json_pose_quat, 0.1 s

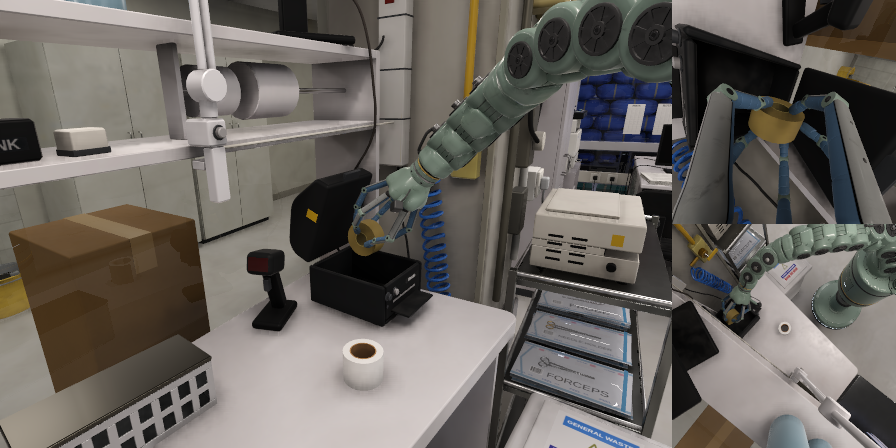R 777 154 1034, 54 44 -72, 82 -9 56, 48, tips 0 -36 191, 21 -7 189, 18 25 191, -14 20 190, -35 -11 192. Camera -64 380 1331, 94 -17 -31, -19 -98 -3
{"arm": {"position": [0.777, 0.154, 1.034], "rotation": [0.047, 0.637, 0.675, 0.371], "gripper": 0.048, "thumb": [0.000, -0.036, 0.191], "index": [0.021, -0.007, 0.189], "middle": [0.018, 0.025, 0.191], "ring": [-0.014, 0.020, 0.190], "little": [-0.035, -0.011, 0.192]}}

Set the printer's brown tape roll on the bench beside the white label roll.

{"arm": {"position": [0.751, 0.172, 1.034], "rotation": [0.046, 0.634, 0.677, 0.371], "gripper": 0.034, "thumb": [0.000, -0.020, 0.187], "index": [0.011, -0.006, 0.186], "middle": [0.008, 0.010, 0.186], "ring": [-0.009, 0.009, 0.186], "little": [-0.014, -0.006, 0.186]}}
